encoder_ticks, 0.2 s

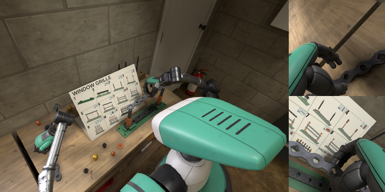R joints 93 66 -47 135 76 -101 64, 437 -193 216, 0 2 -100, 100 -4 0, 21, tips 13 29 124, 24 64 125, 5 66 125, -10 42 56, -20 37 58. L joints 86 50 -70 94 44 -111 108, 587 324 49, 1 -2 -100, -26 -97 1, 39, tips 14 -20 124, 24 -74 126, 6 -74 126, -10 -40 66, -22 -40 59. Torso joints 157. Base. Camera 98 321 815, 41 -57 -71, -71 -69 15
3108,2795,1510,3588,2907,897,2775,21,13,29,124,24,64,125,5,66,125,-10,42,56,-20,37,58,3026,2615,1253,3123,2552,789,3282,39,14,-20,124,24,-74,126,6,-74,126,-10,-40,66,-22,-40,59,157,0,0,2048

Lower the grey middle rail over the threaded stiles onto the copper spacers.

3102,2799,1508,3594,2903,902,2778,7,18,61,110,21,46,119,5,50,118,-11,42,55,-19,37,58,3026,2616,1253,3124,2552,789,3282,39,15,-20,124,24,-74,126,6,-74,126,-10,-41,65,-21,-40,59,157,0,0,2048
